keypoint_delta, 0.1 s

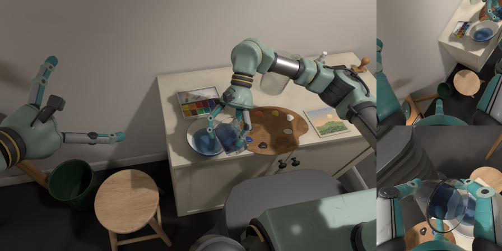R 125 604 371, -20 68 -71, -50 55 67, 76, tips 0 -46 146, 38 22 146, -42 24 147. L -223 405 303, 26 54 80, 92 10 -37, 142, tips 0 109 127, 93 -53 131, -93 -53 131. Camera 1563, 1 83 56, 100 -2 0

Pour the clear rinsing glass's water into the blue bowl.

R491508508489484498519486472t499514497i487494499m522488495 L500500500500500500500500500t500500500i503499497m497499497
